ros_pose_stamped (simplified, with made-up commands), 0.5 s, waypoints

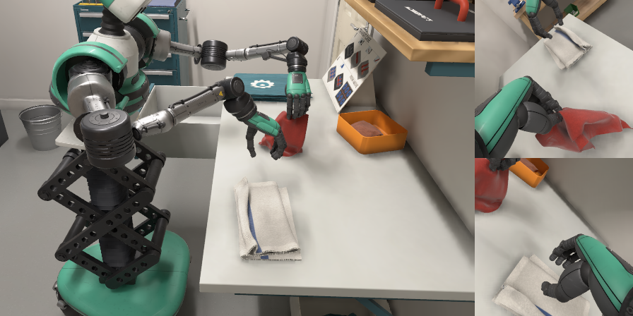R 497 -212 950, -1 0 -100, 98 20 -1, 40, tips 15 19 124, 21 75 126, 4 74 125, -12 75 122, -28 77 109. L 595 44 948, 0 0 -100, 0 100 0, 0, tips 15 -39 124, 21 -52 126, 3 -49 127, -13 -47 121, -28 -49 110. Base. Camera 434 -1206 1520, -1 86 -51, 100 2 2
right_pose: {position: {x: 0.4968, y: -0.2124, z: 0.9501}, orientation: {x: -0.631, y: -0.776, z: 0.002, w: 0.005}}
right_gripper: {position: 0.0403}
right_thumb: {thumb_x: 0.0147, thumb_y: 0.0192, thumb_z: 0.1244}
right_index: {index_x: 0.0211, index_y: 0.0749, index_z: 0.1257}
right_middle: {middle_x: 0.0043, middle_y: 0.0741, middle_z: 0.1255}
right_ring: {ring_x: -0.0124, ring_y: 0.0746, ring_z: 0.1218}
right_little: {little_x: -0.0277, little_y: 0.0767, little_z: 0.1095}
left_pose: {position: {x: 0.5947, y: 0.0443, z: 0.9482}, orientation: {x: 0.000, y: 1.000, z: 0.002, w: 0.001}}
left_gripper: {position: 0.0000}
left_thumb: {thumb_x: 0.0146, thumb_y: -0.0385, thumb_z: 0.1243}
left_index: {index_x: 0.0208, index_y: -0.0517, index_z: 0.1260}
left_middle: {middle_x: 0.0029, middle_y: -0.0489, middle_z: 0.1268}
left_ring: {ring_x: -0.0126, ring_y: -0.0469, ring_z: 0.1213}
left_little: {little_x: -0.0281, little_y: -0.0495, little_z: 0.1096}
base: {forward: 0.0000, left: 0.0000, turn_left: 0.000}

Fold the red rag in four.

right_pose: {position: {x: 0.4969, y: -0.2126, z: 0.9502}, orientation: {x: -0.630, y: -0.776, z: 0.003, w: 0.004}}
right_gripper: {position: 0.0406}
right_thumb: {thumb_x: 0.0146, thumb_y: 0.0191, thumb_z: 0.1244}
right_index: {index_x: 0.0211, index_y: 0.0749, index_z: 0.1259}
right_middle: {middle_x: 0.0043, middle_y: 0.0738, middle_z: 0.1252}
right_ring: {ring_x: -0.0124, ring_y: 0.0747, ring_z: 0.1218}
right_little: {little_x: -0.0276, little_y: 0.0760, little_z: 0.1095}
left_pose: {position: {x: 0.5727, y: -0.0223, z: 0.8910}, orientation: {x: -0.001, y: 1.000, z: 0.002, w: 0.001}}
left_thumb: {thumb_x: 0.0218, thumb_y: -0.0815, thumb_z: 0.0983}
left_index: {index_x: 0.0187, index_y: -0.0257, index_z: 0.1125}
left_middle: {middle_x: 0.0057, middle_y: -0.0342, middle_z: 0.1183}
left_ring: {ring_x: -0.0125, ring_y: -0.0473, ring_z: 0.1216}
left_little: {little_x: -0.0280, little_y: -0.0495, little_z: 0.1096}
base: {forward: -0.0002, left: 0.0000, turn_left: 0.000}
